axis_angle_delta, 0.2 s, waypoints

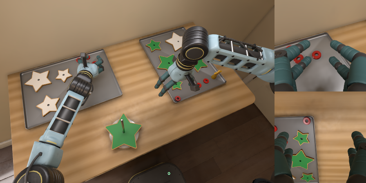R 485 -132 146, 0 0 -100, 0 100 0, 112, tips 19 -66 131, 19 66 131, -19 66 131, -19 -66 131. L 765 138 74, 83 -33 -44, -37 -93 0, 36, tips 19 26 131, 19 -26 131, -19 -26 131, -19 26 131. Base. Camera 270 129 668, 41 -19 -89, -37 -93 4

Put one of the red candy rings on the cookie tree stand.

right position: 0.0 0.0 0.0; rotation: 0.74 0.67 0.03 0.1
left position: 3.4 -0.5 -0.4; rotation: 0.03 -0.05 1.00 7.0; gripper: 3.6; thumb: 0.0 0.0 0.0; index: 0.0 0.0 0.0; middle: 0.0 -0.1 0.0; ring: 0.0 0.0 0.0
base: 0.0 0.0 0.0
